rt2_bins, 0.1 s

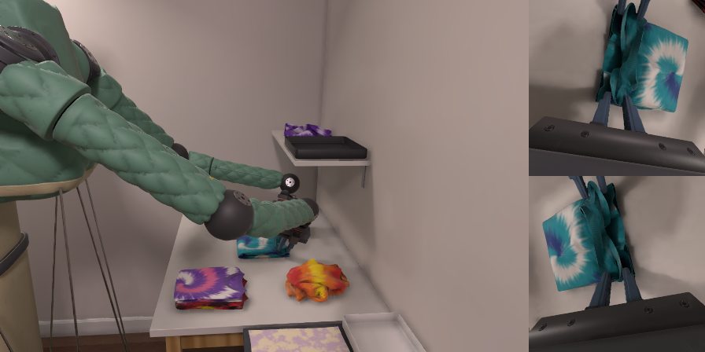R 773 197 816, -25 40 -88, 95 -8 -31, 22. L 780 353 818, -32 -35 -88, -95 9 31, 22. Base. Camera 442 -1068 1472, 19 94 -27, 98 -19 2

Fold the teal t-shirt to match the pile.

0 129 128 128 128 128 128 205 130 128 128 128 128 128 205 128 128 128
